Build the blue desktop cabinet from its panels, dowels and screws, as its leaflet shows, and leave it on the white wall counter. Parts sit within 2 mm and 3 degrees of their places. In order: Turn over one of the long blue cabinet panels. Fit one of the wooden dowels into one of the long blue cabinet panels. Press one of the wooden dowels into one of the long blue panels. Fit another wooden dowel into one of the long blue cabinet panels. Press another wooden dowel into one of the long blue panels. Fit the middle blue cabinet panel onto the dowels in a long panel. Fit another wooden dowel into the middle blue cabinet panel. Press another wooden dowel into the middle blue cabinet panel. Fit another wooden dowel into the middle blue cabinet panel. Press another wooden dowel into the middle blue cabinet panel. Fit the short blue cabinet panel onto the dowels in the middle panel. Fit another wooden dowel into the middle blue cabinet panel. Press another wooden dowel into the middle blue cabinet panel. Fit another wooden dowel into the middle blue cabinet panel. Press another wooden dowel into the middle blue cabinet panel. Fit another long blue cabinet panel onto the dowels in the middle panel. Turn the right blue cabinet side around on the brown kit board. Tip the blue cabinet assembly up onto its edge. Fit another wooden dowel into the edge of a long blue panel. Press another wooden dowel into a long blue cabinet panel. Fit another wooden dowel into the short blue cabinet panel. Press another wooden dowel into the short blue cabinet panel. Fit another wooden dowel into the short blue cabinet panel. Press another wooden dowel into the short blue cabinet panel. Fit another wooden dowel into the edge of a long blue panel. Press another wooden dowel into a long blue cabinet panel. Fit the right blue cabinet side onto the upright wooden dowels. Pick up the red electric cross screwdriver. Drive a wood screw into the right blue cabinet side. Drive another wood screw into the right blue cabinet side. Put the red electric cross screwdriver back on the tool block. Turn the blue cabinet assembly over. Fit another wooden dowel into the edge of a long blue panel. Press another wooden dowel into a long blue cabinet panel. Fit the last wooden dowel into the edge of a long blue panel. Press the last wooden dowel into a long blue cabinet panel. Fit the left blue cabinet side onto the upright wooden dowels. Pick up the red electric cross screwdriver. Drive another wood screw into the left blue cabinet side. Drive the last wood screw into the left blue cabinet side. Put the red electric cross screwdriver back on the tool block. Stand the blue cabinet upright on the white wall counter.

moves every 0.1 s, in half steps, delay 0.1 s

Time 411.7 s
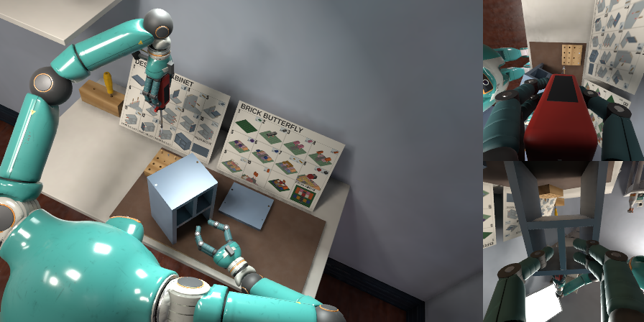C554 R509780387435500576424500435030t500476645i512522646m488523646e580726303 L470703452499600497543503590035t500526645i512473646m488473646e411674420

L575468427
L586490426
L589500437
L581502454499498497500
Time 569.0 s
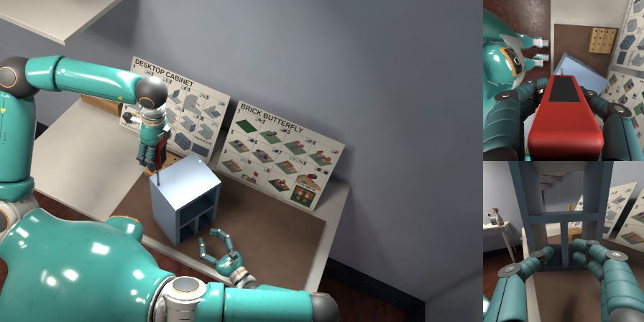C554 R512795386436500577577500564030t500476645i512523646m488523646e580732313 L471715406500600500539500592035t500525644i512473646m488473646e397663414

hold
L500520500
hold
L499520502
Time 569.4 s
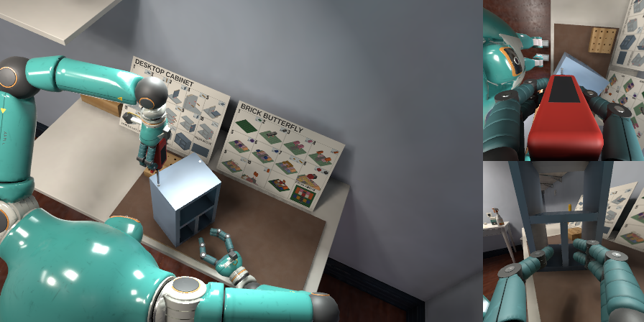C554 R512795386436500577577500564030t500476645i512523646m488523646e580732313 L471716406500600500539500592035t500525644i512473646m488473646e397663414

hold
hold
hold
L501520503
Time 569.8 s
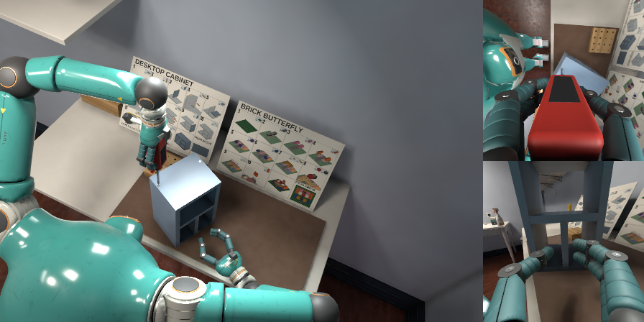C554 R512795386436500577577500564030t500476645i512523646m488523646e580732313 L471716406500600500539500592035t500525644i512473646m488473646e397663414

hold
L499520502
L499520502
hold
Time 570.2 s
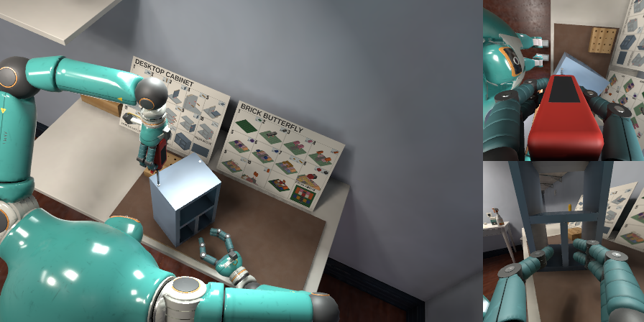C554 R512795386436500577577500564030t500476645i512523646m488523646e580732313 L471716406500600500539500592035t500525644i512473646m488473646e397663414

hold
hold
hold
L499520502
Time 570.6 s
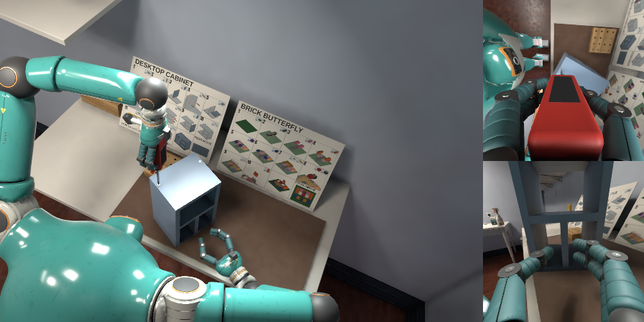C554 R512795386436500577577500564030t500476645i512523646m488523646e580732313 L471716406500600500539500592035t500525644i512473646m488473646e397663414

hold
L499520502
hold
L501522503
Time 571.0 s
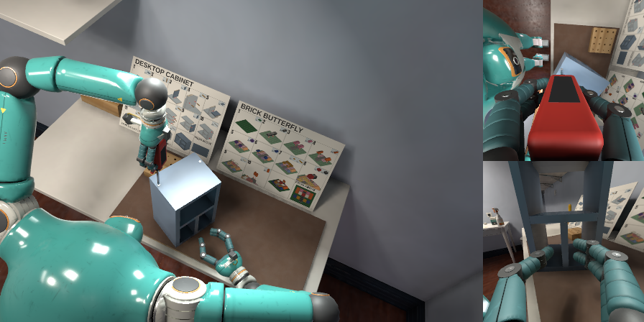C554 R512795386436500577577500564030t500476645i512523646m488523646e580732313 L471716406500600500539500592035t500525644i512473646m488473646e397663414

hold
L499520502
hold
L499520502
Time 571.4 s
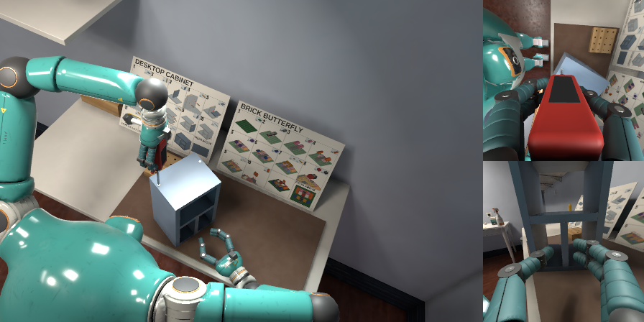C554 R512795386436500577577500564030t500476645i512523646m488523646e580732313 L472717406500600500539500592035t500525644i512473646m488473646e397663414

hold
L499520502
L499522502
hold
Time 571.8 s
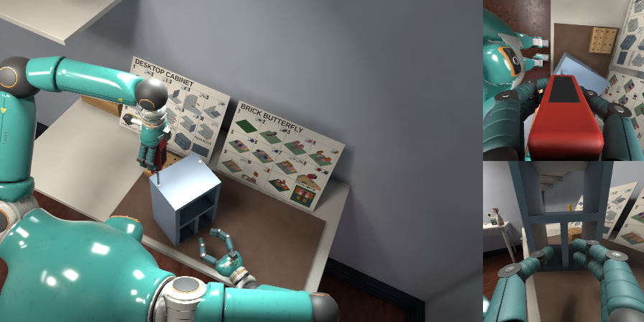C554 R512795386436500577577500564030t500476645i512523646m488523646e580732313 L472717406500600500539500592035t500525644i512473646m488473646e397663414

L499520502
hold
hold
L499520502
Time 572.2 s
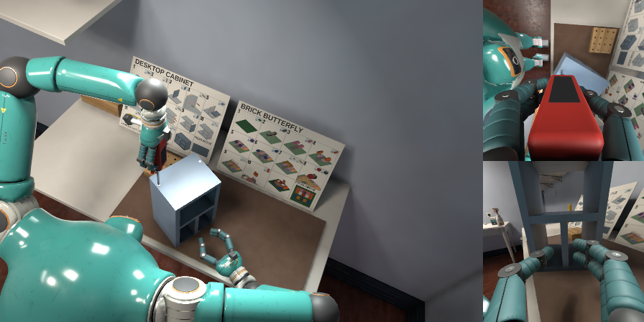C554 R512795386436500577577500564030t500476645i512523646m488523646e580732313 L471717406500600500539500592035t500525644i512473646m488473646e397663414

hold
L499520502
L499522502
hold
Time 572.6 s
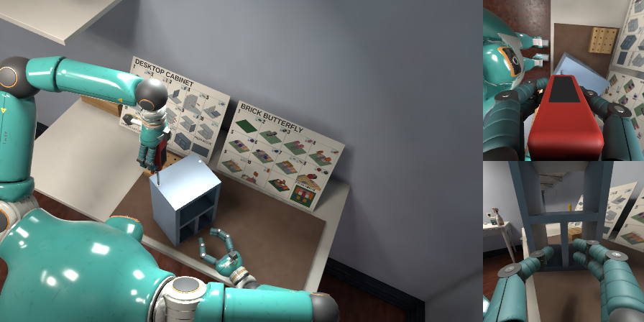C554 R512795386436500577577500564030t500476645i512523646m488523646e580732313 L471717406500600500539500592035t500525644i512473646m488473646e397663414

hold
L499520502
hold
hold
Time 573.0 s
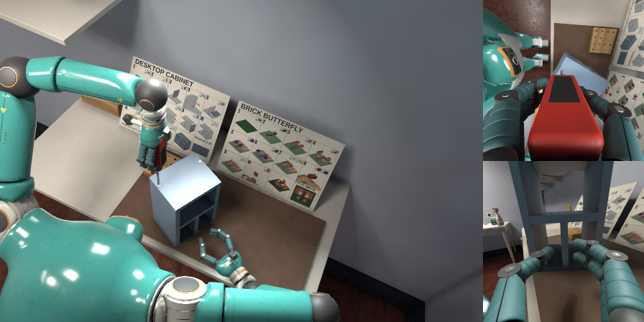C554 R512795386436500577577500564030t500476645i512523646m488523646e580732313 L471717406500600500539500592035t500525644i512473646m488473646e397663414

hold
L499520502
hold
hold
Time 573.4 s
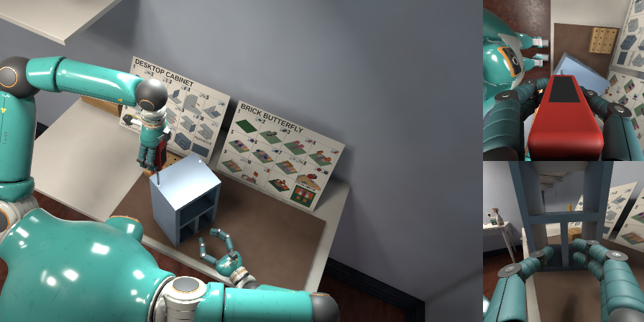C554 R512795386436500577577500564030t500476645i512523646m488523646e580732313 L471717406500600500539500592035t500525644i512473646m488473646e397663414

hold
hold
L501520503
hold
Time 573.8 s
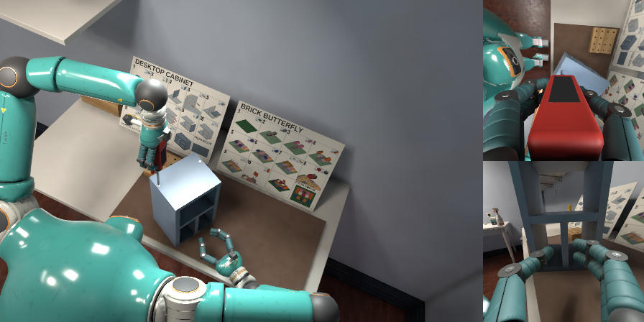C554 R512795386436500577577500564030t500476645i512523646m488523646e580732313 L471717406500600500539500592035t500525644i512473646m488473646e397663414

L499522502
hold
hold
hold
hold
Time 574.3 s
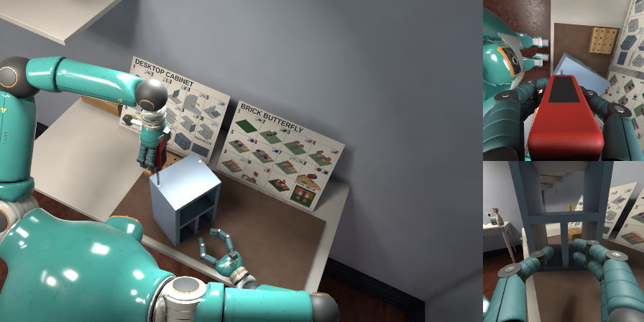C554 R512795386436500577577500564030t500476645i512523646m488523646e580732313 L471717406500600500538500592035t500525644i512473646m488473645e397663414

hold
L497486501
L488454505501504503500
L458440514503496499500
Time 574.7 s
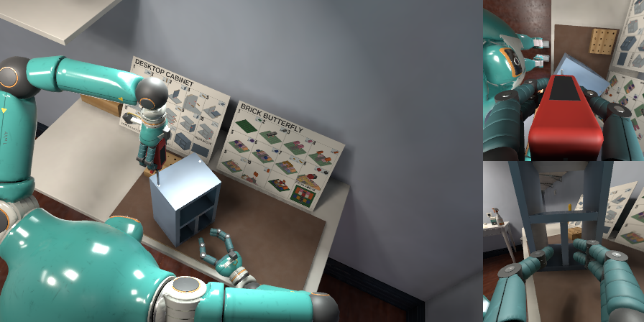C554 R512795386436500577577500564030t500476645i512523646m488523646e580732313 L471715406499600500539501592035t500525644i512473646m488473646e397663414

L424450522503490499500
L402472532500486500500
L398494539499486502500
L410526547499486502500e410524506
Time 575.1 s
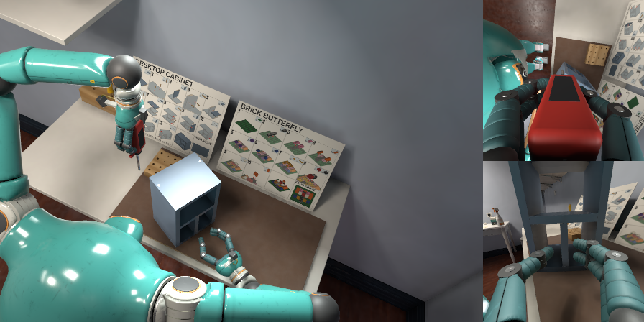C554 R512795386436500577577500564030t500476645i512523646m488523646e580732312 L451706413500600501530499595035t500525644i512473646m488473646e378663414

L423552552500486500500
L435570553500486500500
L441578555499488502500
L444578554501488503500
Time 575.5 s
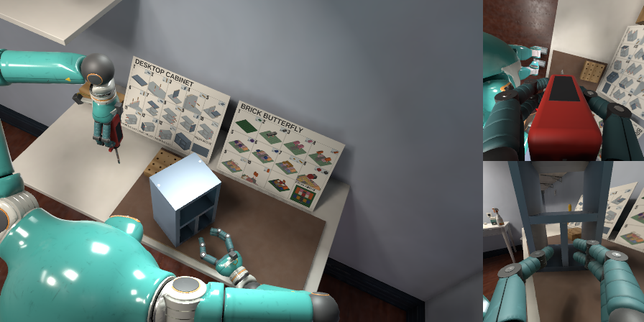C554 R512795386436500577577500564030t500476645i512523646m488523646e579732313 L438718423500600501522499598035t500525644i512473646m488473646e365669416

L444578554501488503500
L444578554500488500500
L444580554500488500500e453538498
L444580554500488500500
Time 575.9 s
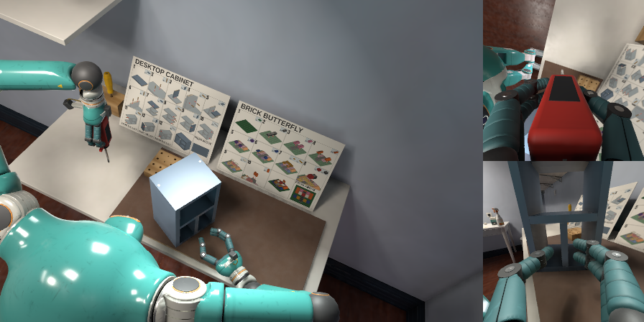C554 R512795386436500577577500564030t500476645i512523646m488523646e579732313 L425736435499600501513499599035t500525644i512473646m488473646e354680418

L444578554502488501500
L442576553502488501500
L444576552499490502500
L453564544500490500500
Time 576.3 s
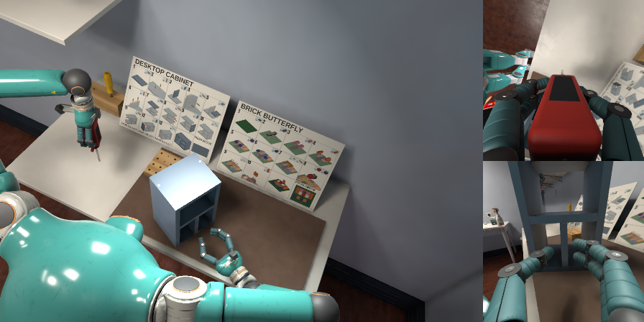C554 R512795386436500577577500564030t500476645i512523646m488523646e580732312 L413753446499600501504499600035t500525644i512473646m488473646e345688417

L464550535500492500500
L473536525502494501500
L483524516
L491510508
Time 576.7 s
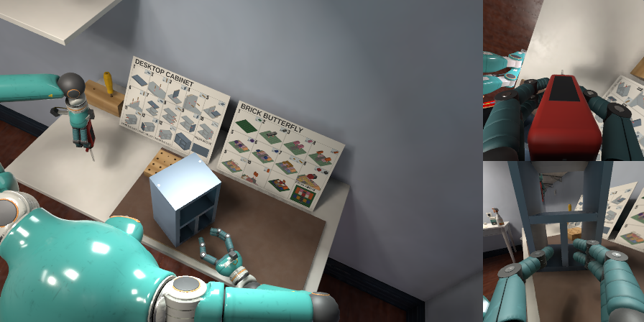C554 R512795386436500577577500564030t500476645i512523646m488523646e580732313 L405764454499600501499499600035t500525644i512473646m488473646e341694417

hold
hold
hold
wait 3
Le494514505
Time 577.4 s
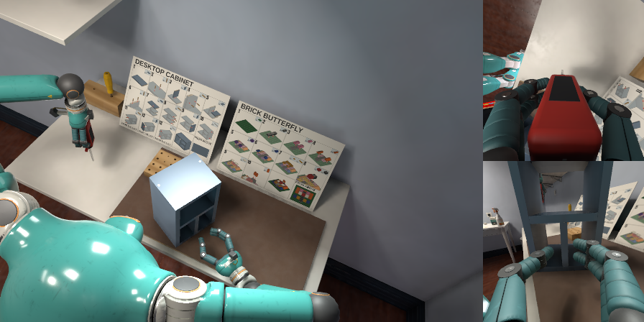C554 R512795386436500577577500564030t500476645i512523646m488523646e580732313 L405765454499600502499498600035t500525644i512473646m488473646e341694417

Le493526508
L498500499e491526508
Re500500500 Le494526506
L500496500500498500500e494522505
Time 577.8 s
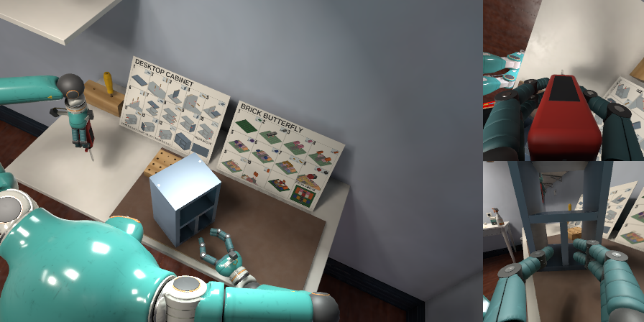C554 R512795386436500577577500564030t500476645i512523646m488523646e580732313 L405765454499600501499499600035t500525644i512473646m488473646e340698418

Re500502500 Le496524507
L498500499e496526505
Le495522503
Le500528508
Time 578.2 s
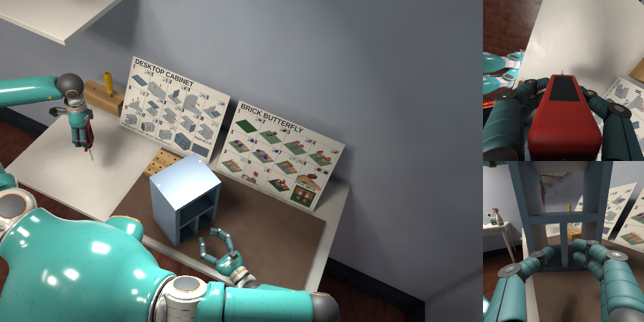C554 R512794386436500577577499564030t500476645i512523646m488523646e580732312 L404764454499600502498498600035t500525644i512473646m488473646e338703419

Le500528508
Le500522506
hold
hold
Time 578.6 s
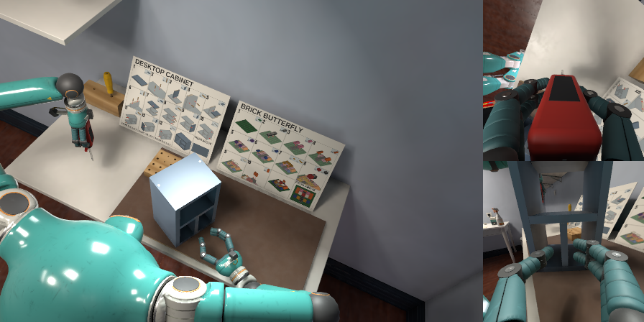C554 R512795386436500577577500564030t500476645i512523646m488523646e579732312 L405765454499600501498499600035t500525644i512473646m488473646e338709420

L500496500
hold
hold
B500501499
B501505494
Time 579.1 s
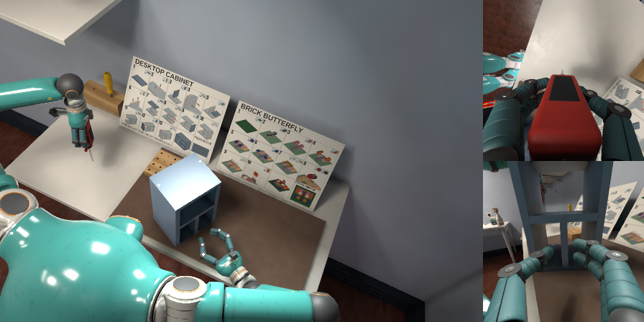C554 R512795386436500577577500564030t500476645i512523646m488523646e580732312 L405765454499600501498499600035t500525644i512473646m488473646e338709421

B502510486
B503516477
B504521470
B506526463
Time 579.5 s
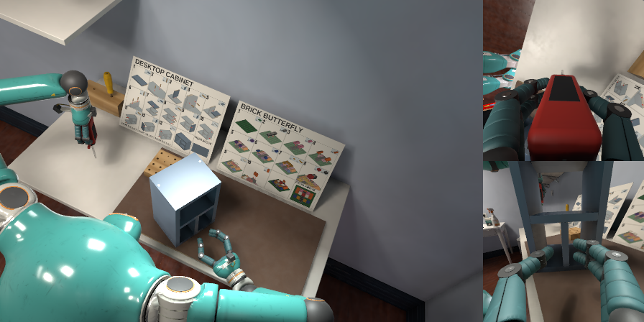C554 R511795385440500580580500560030t500476645i512523646m488523646e575732309 L407765458499600501503499600035t500525644i512473646m488473646e338709427

B507529458
B507532454
B507534451
B508535449
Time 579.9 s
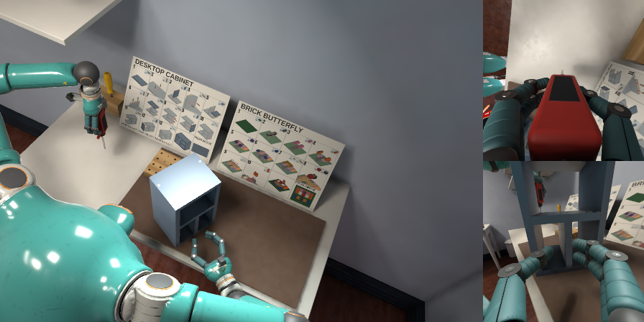C554 R507795383451500587587500549030t500476645i512523646m488523646e562732300 L413765470499600501517499599035t500525644i512473646m488473646e341709446

B508535449
B508534451
B507532455
B506528459
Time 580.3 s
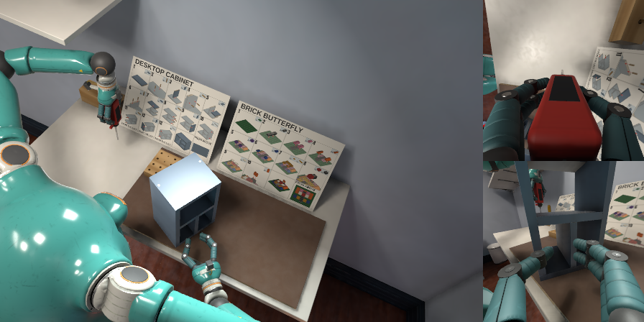C554 R502795382465500594594500535030t500476645i512523646m488523646e544732292 L423765482499600501531499595035t500525644i512473646m488473646e348709470

B506524464
B505520471
B503515478
B501510486
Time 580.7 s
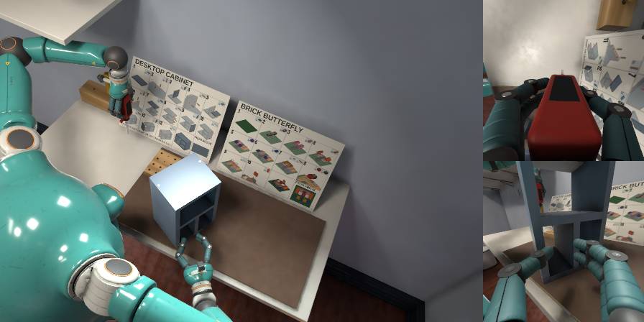C554 R499795382474500597597500526030t500476645i512523646m488523646e530732287 L430765489499600501541499591035t500525644i512473646m488473646e355709486

hold
hold
hold
hold
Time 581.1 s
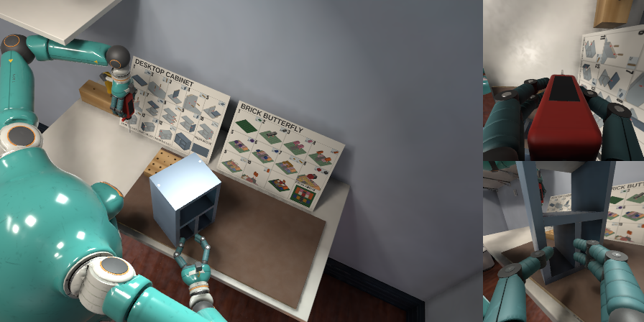C554 R498795382476500597597500524030t500476645i512523646m488523646e527732286 L431765490500600502542499591035t500525644i512473646m488473646e357709489

hold
hold
hold
hold
L482500511
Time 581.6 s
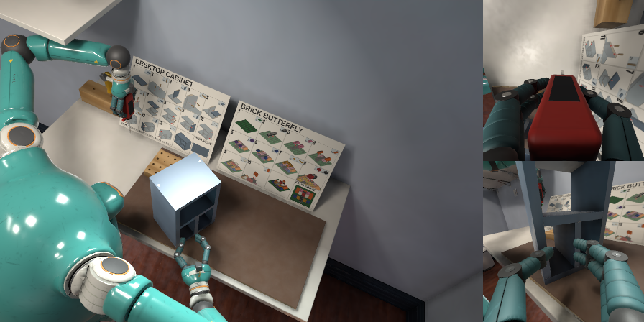C554 R498795382476500597597500524030t500476645i512523646m488523646e527732286 L431765490499600502542499591035t500525644i512473646m488473646e357709489

L459502523
L437504535
L424506543
L418506548500498500500
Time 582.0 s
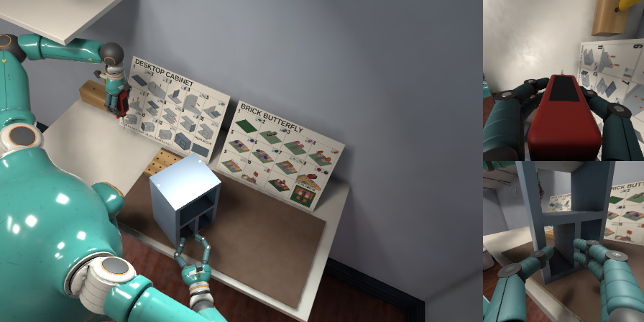C554 R498795382476500597597500524030t500476645i512523646m488523646e527732286 L424766495500600502542499591035t500525644i512473646m488473646e349708487

L418506548
L418506548
L419506546499500502500
L421506547
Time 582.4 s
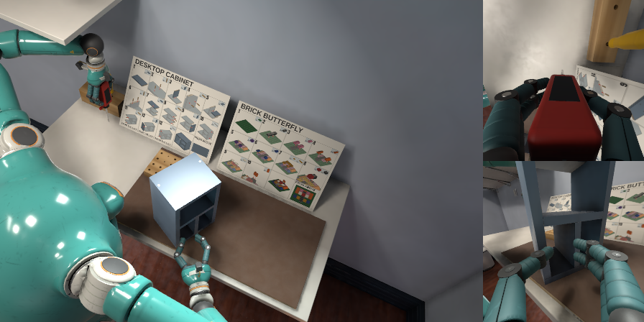C554 R498795382476500597597500524030t500476645i512523646m488523646e527732286 L406768506500600501541499591035t500525644i512473646m488473646e336703479

L420506548500498500500
L420504548
L423502552
L439492561
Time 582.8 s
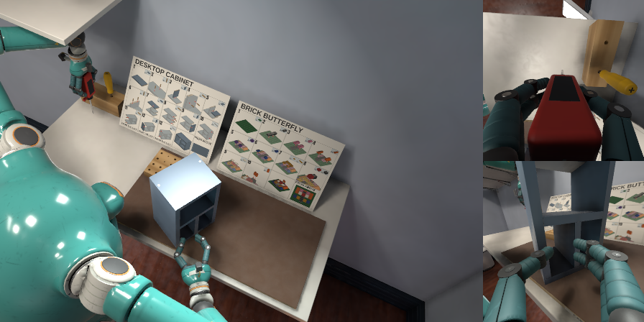C554 R498795382476500597597500524030t500476645i512523646m488523646e527732286 L388770516500600501540499591035t500525644i512473646m488473646e329700472

L460480574
L485478583497500501500
L504482587
L516488583
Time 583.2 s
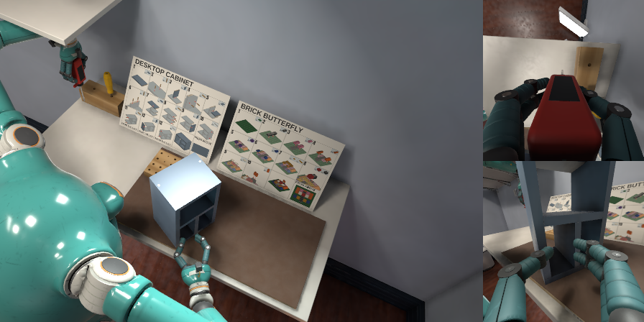C554 R498795382476500597597500524030t500476645i512523646m488523646e527732286 L379767532500600500540500591035t500525644i512473646m488473646e331702475

L519492573
L518494556503498499500e551520531
L515496540
L511496526
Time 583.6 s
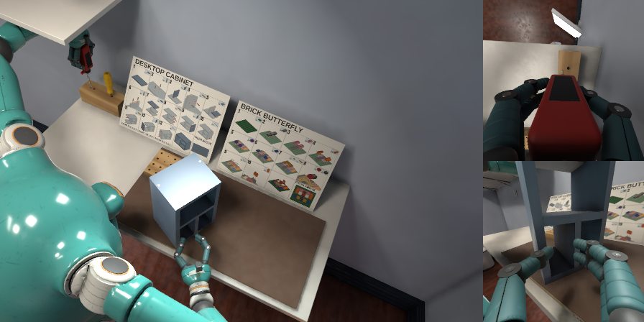C554 R498795382476500597597500524030t500476645i512523646m488523646e527732286 L382765548500600500540500592035t500525644i512473646m488473646e343709484

L505498516500500500500
L503498509
L503498505
hold
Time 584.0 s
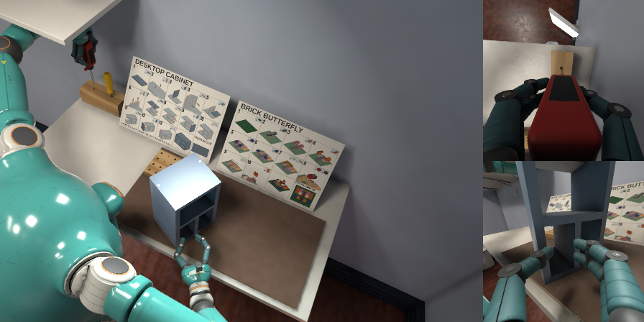C554 R498795382476500597597500524030t500476645i512523646m488523646e527732286 L384765553500600500540500592035t500525644i512473646m488473646e348710487

hold
hold
hold
L499506497
L497516495
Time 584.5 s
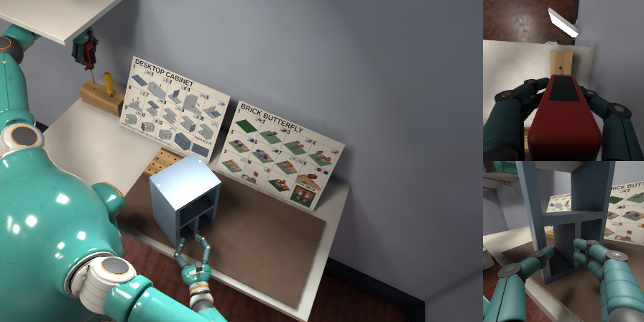C554 R498795382476500597597500524030t500476645i512523646m488523646e527732286 L384765553500600501540499592035t500525644i512473646m488473646e348710487

L497526495
L497532497
L499536497
L500536500
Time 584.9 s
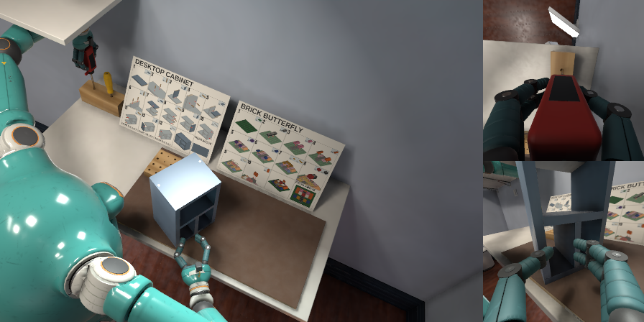C554 R498795382476500597597500524030t500476645i512523646m488523646e527732286 L383772552500600501540499592035t500525644i512473646m488473646e347711486

L502536501
L500536500
L500536500
L500534500
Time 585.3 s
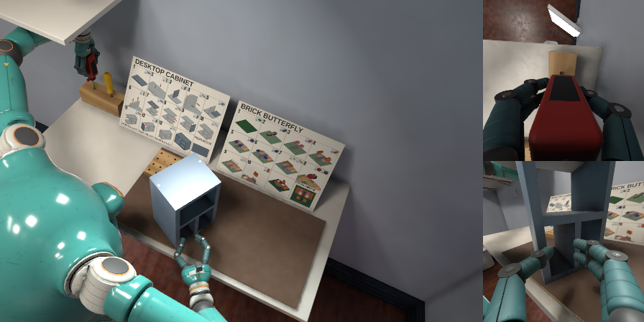C554 R498795382476500597597500524030t500476645i512523646m488523646e527732286 L383780552500600500540500592035t500525644i512473646m488473646e347714487

L502524501
L502514501
L500508500
L499506502
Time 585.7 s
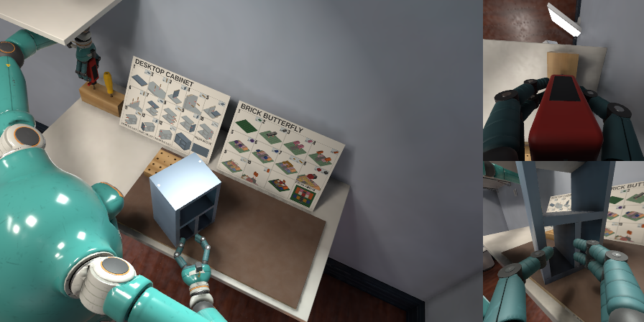C554 R498795382476500597597500524030t500476645i512523646m488523646e527732286 L383785552500600500540500592035t500525644i512473646m488473646e347715487

hold
L502500501
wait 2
Lt500473489i500523493m500523493
Lt500490497i500508498m500508498
Lt500501500i500499500m500499500
Lt500502500i500498500m500498500
